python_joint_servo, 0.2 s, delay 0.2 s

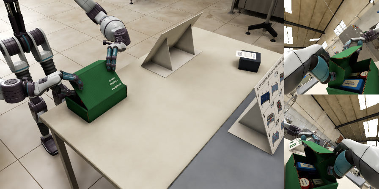R joints 20 39 -29 99 120 -28 -76, 643 -99 950, 40 65 -64, 41 50 76, 30, tips 22 36 151, 30 87 154, 6 86 153. L joints 15 36 -21 101 113 -30 -72, 639 121 951, 44 -63 -64, -43 47 -77, 31, tips 21 -34 152, 30 -85 154, 6 -86 153. Torso joints 569. Base. Camera 1442 -534 1618, -52 57 -63, 74 67 0
right.servo_j([0.354, 0.682, -0.502, 1.730, 2.096, -0.486, -1.322])
right.gripper.move(0.030)
right.move_thumb(0.022, 0.036, 0.151)
right.move_index(0.030, 0.087, 0.154)
right.move_middle(0.006, 0.086, 0.153)
left.servo_j([0.264, 0.629, -0.364, 1.757, 1.979, -0.524, -1.265])
left.gripper.move(0.031)
left.move_thumb(0.021, -0.034, 0.152)
left.move_index(0.030, -0.085, 0.154)
left.move_middle(0.006, -0.086, 0.153)
torso.move(0.569)
base.move(0.000, 0.000, 0.000)

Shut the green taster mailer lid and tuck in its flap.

right.servo_j([0.329, 0.605, -0.414, 1.641, 2.174, -0.708, -1.535])
right.gripper.move(0.032)
right.move_thumb(0.022, 0.035, 0.151)
right.move_index(0.030, 0.087, 0.153)
right.move_middle(0.006, 0.088, 0.153)
left.servo_j([0.258, 0.559, -0.292, 1.667, 2.077, -0.738, -1.492])
left.gripper.move(0.034)
left.move_thumb(0.021, -0.032, 0.152)
left.move_index(0.030, -0.086, 0.153)
left.move_middle(0.006, -0.088, 0.153)
